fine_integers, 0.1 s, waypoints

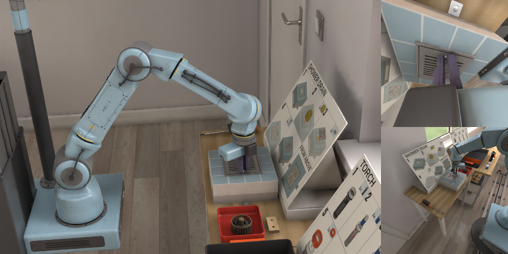R 578 -88 90, 0 0 -100, -88 -48 0, 8. Base. Camera 404 -1583 1078, 1 87 -49, 100 -5 -5
57847,-8831,9044,-27039,15970,31,768,0,0,0

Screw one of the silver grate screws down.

57880,-8966,8948,-24657,19427,-22,0,7,6,0
